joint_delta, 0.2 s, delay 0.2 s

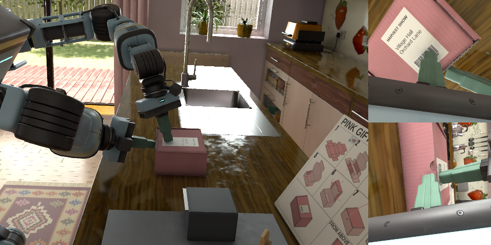R joints 117 21 -117 116 -9 -66 19, 553 28 852, 84 46 -27, 24 13 96, 0. L joints 136 17 -111 88 89 -62 13, 601 36 872, 31 -11 -95, -83 -51 -21, 0. Torso joints 344. Base. Camera 581 -1009 1270, 6 95 -32, 100 -4 7

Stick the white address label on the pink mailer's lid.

R502499503501505494498540 L524516520524525465496540 B500500500
